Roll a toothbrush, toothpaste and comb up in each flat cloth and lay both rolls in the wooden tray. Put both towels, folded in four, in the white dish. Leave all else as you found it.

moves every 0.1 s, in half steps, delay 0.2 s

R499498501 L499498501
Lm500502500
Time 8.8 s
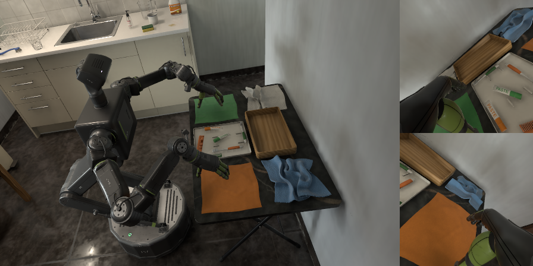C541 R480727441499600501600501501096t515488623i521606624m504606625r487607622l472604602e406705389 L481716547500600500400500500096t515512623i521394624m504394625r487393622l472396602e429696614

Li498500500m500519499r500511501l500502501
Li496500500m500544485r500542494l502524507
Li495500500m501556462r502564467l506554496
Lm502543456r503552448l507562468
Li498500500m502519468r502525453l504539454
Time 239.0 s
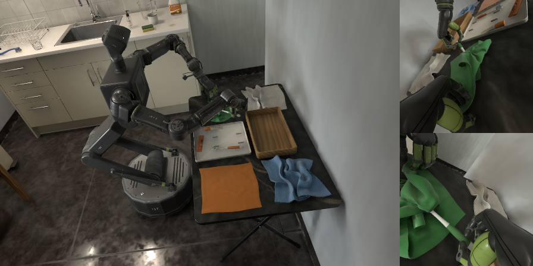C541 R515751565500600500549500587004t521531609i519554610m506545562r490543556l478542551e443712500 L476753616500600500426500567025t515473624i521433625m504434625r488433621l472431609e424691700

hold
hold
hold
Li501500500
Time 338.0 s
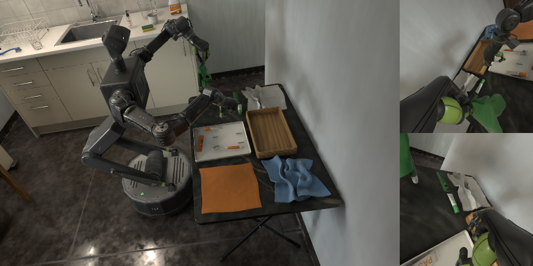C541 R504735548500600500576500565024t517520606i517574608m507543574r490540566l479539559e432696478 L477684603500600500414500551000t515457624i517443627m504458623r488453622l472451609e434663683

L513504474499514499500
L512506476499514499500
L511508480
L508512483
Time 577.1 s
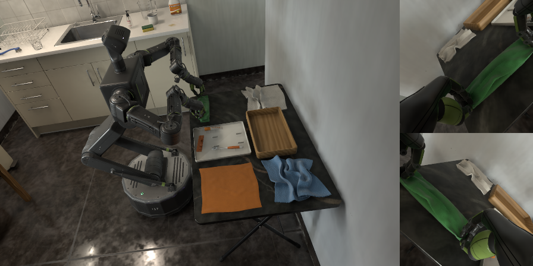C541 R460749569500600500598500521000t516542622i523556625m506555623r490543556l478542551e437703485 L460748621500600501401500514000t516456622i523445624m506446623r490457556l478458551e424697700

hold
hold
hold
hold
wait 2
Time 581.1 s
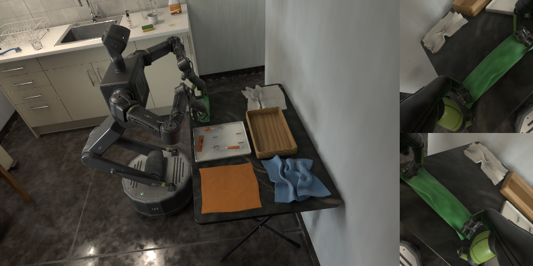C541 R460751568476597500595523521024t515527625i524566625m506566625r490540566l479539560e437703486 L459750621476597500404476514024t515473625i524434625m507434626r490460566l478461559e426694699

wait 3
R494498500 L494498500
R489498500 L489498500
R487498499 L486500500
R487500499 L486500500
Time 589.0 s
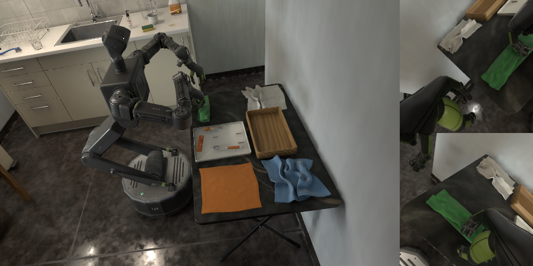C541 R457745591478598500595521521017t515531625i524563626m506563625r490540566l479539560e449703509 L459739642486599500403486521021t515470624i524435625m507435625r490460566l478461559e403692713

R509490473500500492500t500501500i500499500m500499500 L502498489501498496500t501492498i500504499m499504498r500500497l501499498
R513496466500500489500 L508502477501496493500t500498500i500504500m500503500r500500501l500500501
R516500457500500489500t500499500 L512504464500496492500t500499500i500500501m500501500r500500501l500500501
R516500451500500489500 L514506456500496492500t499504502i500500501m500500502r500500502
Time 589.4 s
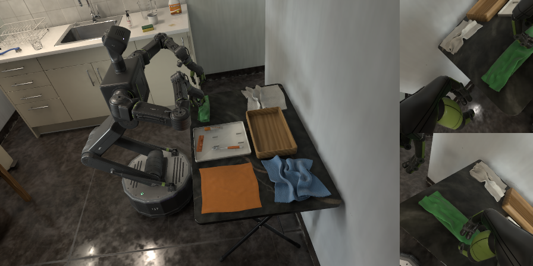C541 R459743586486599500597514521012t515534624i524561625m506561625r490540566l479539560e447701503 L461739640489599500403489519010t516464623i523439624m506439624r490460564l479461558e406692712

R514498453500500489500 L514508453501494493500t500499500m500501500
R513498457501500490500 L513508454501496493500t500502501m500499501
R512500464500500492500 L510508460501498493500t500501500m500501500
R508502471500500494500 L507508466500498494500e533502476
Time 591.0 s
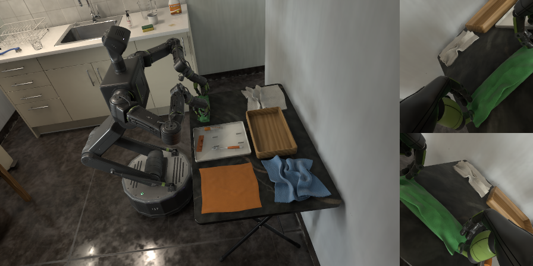C541 R467749569500600500598500521013t515533624i524561626m506561625r490540566l479539560e438705486 L467748620500600500401500514013t515467624i523439625m506439625r490460566l478461559e425699699

R499510501 L499512499
R499510499 L499510499
R499508499 L499508499
R499506499 L499506499
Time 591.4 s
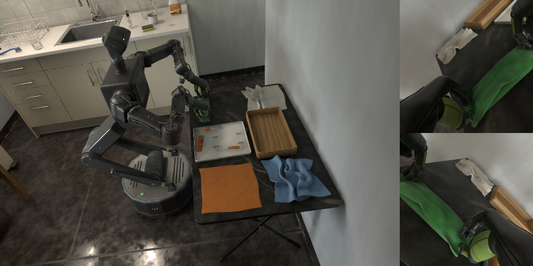C541 R467752570500600500598500521013t515533624i524561626m506561625r490540566l479539560e438706487 L467751620500600500401500514013t515467624i523439625m506439625r490460566l478461559e425700699

R500504500
R500504500 L499502501
hold
Lm500499500
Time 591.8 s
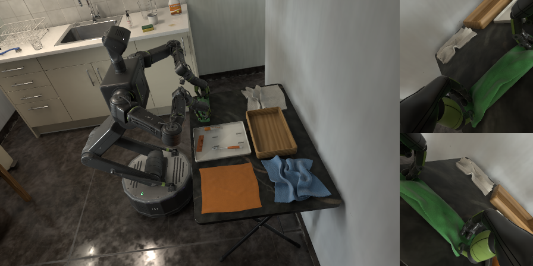C541 R467753570500600500598500521012t515533624i524561625m506561625r490540566l479539560e438707487 L467752620500600500401500514013t515467624i523439625m506440625r490460566l478461559e425701699

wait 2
R496502499t500496501i500503500m500504501 L496502499t499503501i500498500m500496500
R493502499t500493501i500507500m500507501 L494502500t499506501i500495500m500493500
R492502500500500497500t500492501m500507501 L492502500501500499500t499507501m500493500
R492502500t500490500i499508499m500508500 L492502500t500510500i500495500m500492500
R490502499t500491500i499507500m500508500 L492502500t500511500i500496500
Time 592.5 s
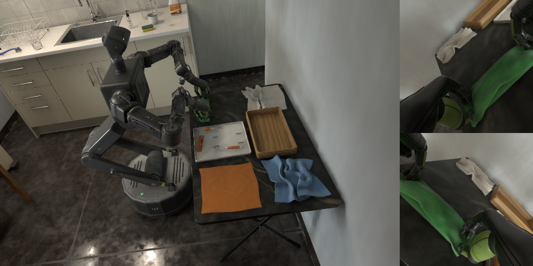C541 R467753570500600500598500521018t515531624i524564625m506564625r490540566l479539560e438707487 L467752620500600500401501514017t515468624i523436625m506435625r490460566l478461559e425701699

Rt500490500i499508500m500509500 L492502500500500497500t500513500i500495500
R493500499t500491500i500507500m500507500 L490502502t500511500
R492500500500500497500t500490500i500507500m500508500 L489502500t500512500i500495500m500497500
R492502500i501506500m500506500 L492502500i500495500
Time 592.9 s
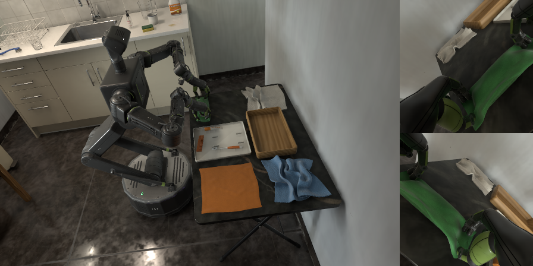C541 R466753570501600500598499521035t515522624i523572625m506572625r490540566l479539560e437707487 L465752620502600500401502514032t515477624i523431625m506429625r490460566l478461559e424701700

R493500499t500492500i501506500m500507500 L492502500t499511500i501492500m500496500
R493500499t500494500 L492502500501500499500i501492500
R493500499t500504500i500500501m500500501 L492502500
Rt501515499i500494500m500493500r500501498l500500498 Lt500500501i500498500
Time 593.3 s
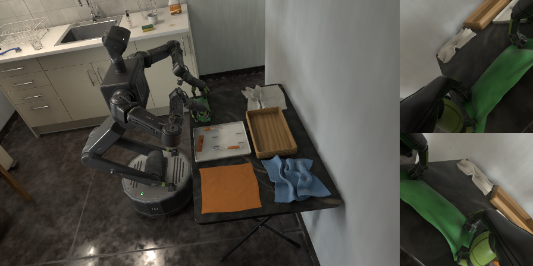C541 R464753570502600500598498521050t515514624i524579625m506579625r490540566l479539560e437708487 L464752620502600500401502514046t515487624i524426625m506425625r490460566l478461559e424702700

Rt502525496i499488499m500488498r500500497 Lt501490500i500503500m500503499r500500499
Rt502528493i499486498m500486497l501500497 Lt501480498i499508499m500508498r500500497l501500498
Rt501516496r500500497 Lt502473495i499512498m500511497
Rt500503500i500496500m500496500r500500497l501501498 Li499510499m500510498r500500497l501499497
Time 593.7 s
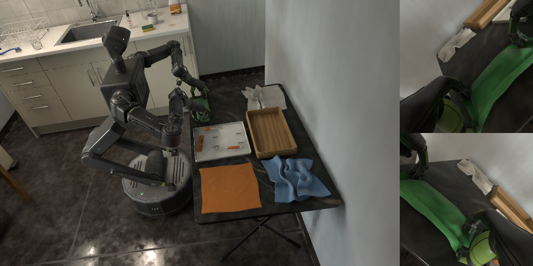C541 R464754570503600500598497521026t516531622i523572624m506572624r490540564l478539558e437708487 L463753620503600500401503514045t515485624i524425625m506425624r490460565l478461559e424702700

Rt499494503m500499501l501500498 L499498499499500499500t500492499m500505500r500500497
Rt499493504r500500497l500500498 Lt499502502i500502501l501500498
Rt499493503i500501501l500500498 Lt499506503m500500502r500500497l500500498
Rm500500501r499501498 Lt499505502l500500498
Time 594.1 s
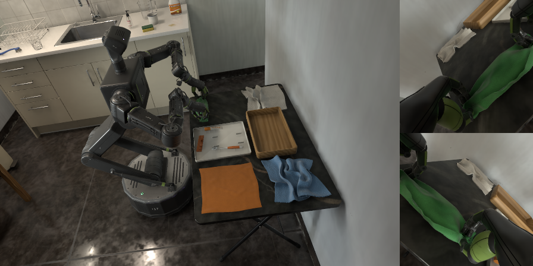C541 R464754570502600500598498521012t516538621i523565624m506566623r491540561l479540555e437708487 L463753620503600500401503514013t516463621i523435624m506435623r490460562l479460556e424702700

Ri501500501r499502500 Lt500504501m500501501r500499498l500500498
Rt500498500m500500501r499501501l500500501 Lt500503501l500499499
Rt500498501r500500503l500500502 Lt500503501r499499501l500499500
Rl500500503 Li501500501m500500501l500500502
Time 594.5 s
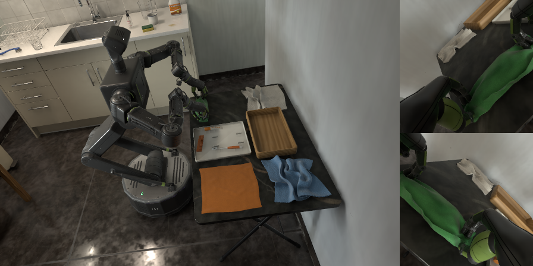C541 R464754570503600500598497521018t515533623i523565625m506566624r490541559l479540554e437708487 L463753620503600500401503514018t516469623i523435624m506436624r491459559l479460554e424702700

Rt500498501i500501500r500500503 Lt500502501r500500503
Rt500499500 Lr500500503l500501503
Rr500500502l501499501 Li500501500
Rl501499501 Lm500501500r500500502
Ll501500501
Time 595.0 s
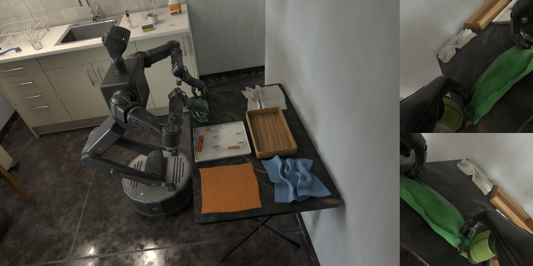C541 R464754570503600500598497521019t515532624i524566625m506566625r490541563l479539557e437708487 L463752620503600500401503514020t515471624i524436625m506436625r490459563l478460557e424702700

R497496500r500500501l500500501 L497498500i500501500r500500502
R497494500 L497494500l501500501
R500490500 L497490500
R500486500r500500501 L500488500
R499482499 L500484500
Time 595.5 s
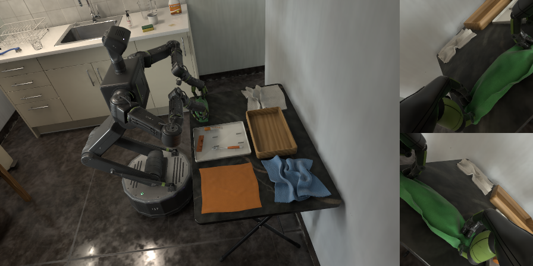C541 R463753570502600500598498521020t515531624i524566625m506566625r490541564l479539558e437707487 L463752620503600500401503514020t515472624i524437625m506437625r490459565l479460558e423702700

R497478497 L497478500e503480500
R497476497t500491500i500506500m500506500r500500501l500500501 L497472500t500511500i500487500m500487500r500501501l500500501e501482501
R499470499t500487500i500510500m500510500 L499470501e500486500
R499470499 L499472501e500488500
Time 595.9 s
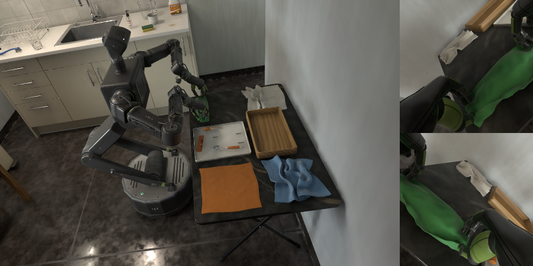C541 R463749570503600500598497521022t515530624i524567625m506567625r490541565l479539559e438705486 L463747621503600500401503514023t515473624i524435625m506435625r490459565l479461558e424699700

R499482499 L499480501e500492500
Le500494500
R499498499
L499498499
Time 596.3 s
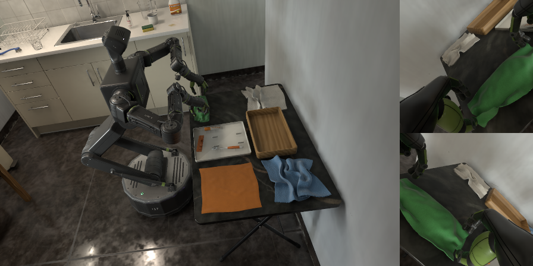C541 R463745570502600500598498521042t515519624i524576625m506576625r490541566l478539559e438703486 L463744621503600500401503514043t515482624i524424625m506424625r490460566l479461559e424697701

R500498500t500492500i500507500m500507500 L501500499
R504498498500506500500t500486500i500513500m500514500 L514504500501500501500
R510498498500510503500 L524508498502500504500
R513498498500512503500t500492500i500507500 L524510498
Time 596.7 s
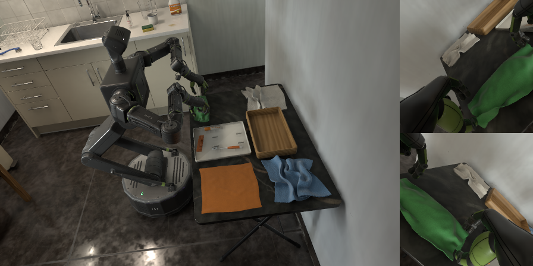C541 R464745570502600500598498519055t515512624i524582625m506582625r490541566l478539559e438703487 L465744621503600500401503514043t515482624i524424625m506424625r490460566l479461559e424697700

R510498498500510503500 L516510498500500503500
R508500500500506503500 L506512500
R508502500 L500514500
R507506498 L499514499
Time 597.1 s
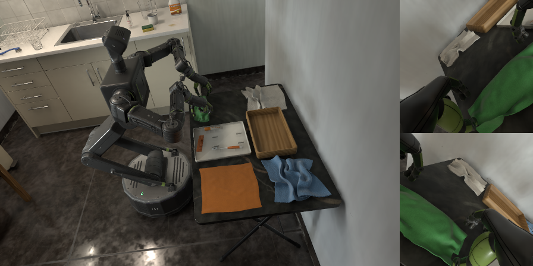C541 R467745569500600500599500513070t515504624i524589625m506589625r490541566l478539559e440703489 L468747621500600501401500514043t515482624i524424625m506424625r490460566l479461559e425698699

R504506498 L499512499t500507500i500493500m500493500
R503506500 L496506499t500512500i500488500m500487500
R500506500 L494502500
R497508500 L492500500
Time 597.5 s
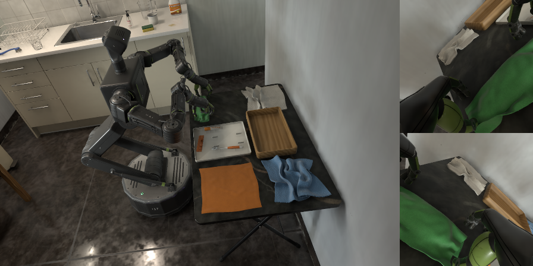C541 R468747569500600500599500512070t515504624i524589625m506589625r490541566l478539559e439704489 L468750621500600501401500514055t515488624i524418625m506418625r490460566l479461559e425699699

R499508499e500496500 L489498500
R499508499e500498500 L487498499
R500506500 L486500500
R500508500 L486500500
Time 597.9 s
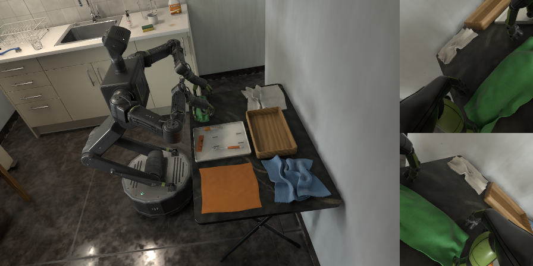C541 R468749569500600500599500512070t515504624i524589625m506589625r490541566l478539559e439704488 L466750621500600500401500514067t515494624i524412625m506412625r490460566l479461559e425700699

R499508499 L487498499
R497508500 L490500499
R497508500 L494502500
R499508499 L497502500
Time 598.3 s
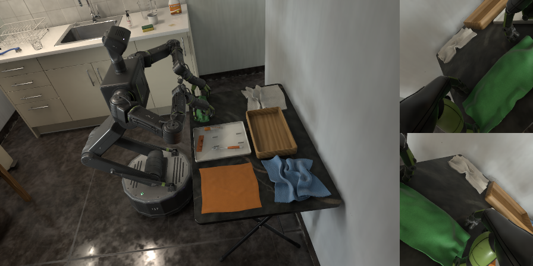C541 R468751569500600500599500513070t515504624i524589625m506589625r490541566l478539559e439706488 L464750621501600501401500514067t515494624i524412625m506412625r490460566l479461559e424700700

R499508499 L499504499
R499508499 L499508499
R500508500 L499508499
hold
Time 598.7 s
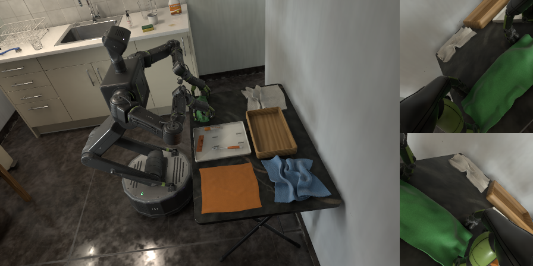C541 R468753569500600500599500513070t515504624i524589625m506589625r490541566l478539559e439707488 L464752621500600501401500514067t515494624i524412625m506412625r490460566l479461559e424701700

R497500500
hold
hold
Rt500507500i500494500m500495500 Lt500494500i500505500m500505500
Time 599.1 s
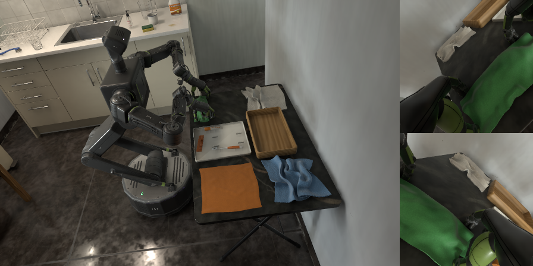C541 R468754569500600500599500513070t515504624i524589625m506589625r490541566l478539559e439707488 L464753621500600500401500514067t515494624i524412625m506412625r490460566l479461559e424701700

hold
Rt500507500m500495500 L500500500t500494500i500505500m500505500
Rt500506500i500495500m500495500 Lt500495500i500505500m500505500
Rm500495500 Lt500499500i500501500m500501500
Rt500501500i500499500m500500501 L499498499t500493500i500504500m500503500r500499499l500500499
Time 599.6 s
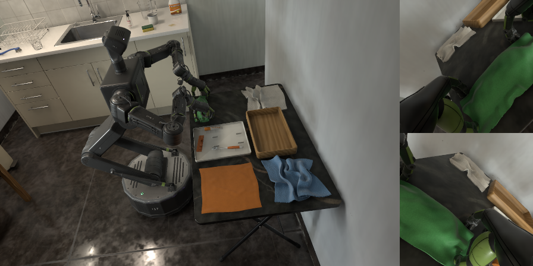C541 R468754569500600500599500513058t515511624i524583625m506584625r490541566l478539559e439707488 L464753621500600500401500514057t515489624i524417625m506417625r490460566l479461559e424701700

Rt500507500i500497500m500497500r500500499l501500499 Lt501486498i499507499m500506499r500500497l500500497
Rt501513499i500493500m500494499r500500497l501500497 Lt501484498i499508499m500508499
Rt501516498i499492499m500492498 Lt501487498i499508499m500508499r500500497
R499500499t501511498i499493499m500494499r500500497 Lt500495500i500505500r500500497l501499498
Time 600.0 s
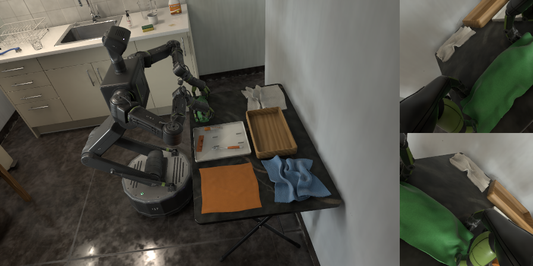C541 R468754569500600500599500513049t515516624i524580625m506581625r490541565l479539559e439707488 L464753621500600501401500514041t516479624i523423625m506422625r490460564l479460557e424701700

Rt500504500i500496500m500496500r500500497l501501498 Lt499500500m500503500l501499498
Rt499499501m500498501l501501498 Lt499503501r500500497l501499498
R499498501t499500500i500497500m500497500r500500497l500500498 Lt499500500i500502500m500503500r500499498l500500498
Rt500507498i500494499m500494499l500500498 L499500499t500494499i500505500m500505500
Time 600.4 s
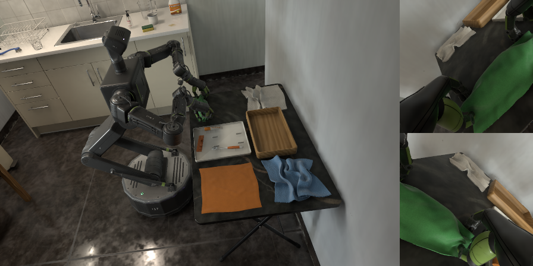C541 R468754569500600500599500513029t516528623i523572625m506573624r490541561l479540556e438707488 L464753621500600501401500514028t516472623i523429625m506428624r490460561l479460555e424702700

Rt501510498i500493499m500493499r500501497l500500498 Lt501489498i500507499m500506499r500499498l500499498
R497500500t501510498i500494499m500494499l500501498 L499498499t501490498i500507499m500506499
Ri500495499m500496499 L500498497r500499498
R497498500t500501500i500497500m500498500r499501498l500501499 Lt500500501i500502500m500502500l500500499
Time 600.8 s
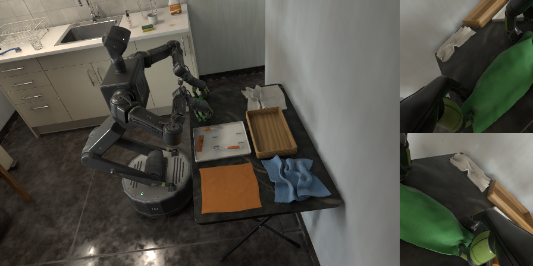C541 R468754570500600500599500512017t516535622i523566624m506567623r490541558l479540553e439708489 L464753621500600500401500514017t516466622i523434624m506434624r490459558l479459553e424702700

R497498500t499497502i500499501m500500501l500501499 Lt499503502i500500501m500500501r499499499
Rt499495502i500501501 Lt499505502
R497498500t499498501i500499500m500499501r500500501l500500501 L499498499t500501501i500501501m500501501r500500501l500501501
Rt500506498i500496499m500496499 Lt500494498i500505499m500504499
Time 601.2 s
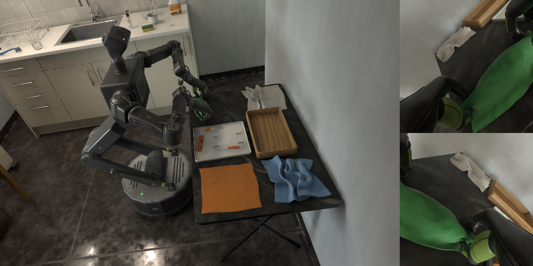C541 R468754570500600500599500513013t516536622i523563624m506565624r490542556l478541552e439708489 L464753620500600500401500514013t516465623i523437625m506436624r490458557l478459551e424702699

Rt501510498i499494499m500494499r500501500l501500500 Lt501489496i499507498m500506498l500500501
R499498499t501509498l500500499 Li499507498m500506498r500499499l500499499
Rt501506498i499496499m500496499 Lt501493498
Rt500506498i500495499m500496499
